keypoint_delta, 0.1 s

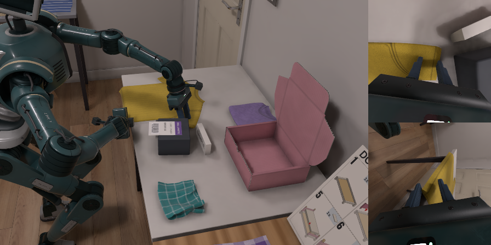R -205 830 1078, 0 50 87, -11 -86 49, 42. L 32 812 1067, 27 95 -13, -39 -1 -92, 36. Base. Camera 830, 2 61 79, 100 -3 0

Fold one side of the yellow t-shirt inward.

R500499497500494504502506497 L500500500 B500500500
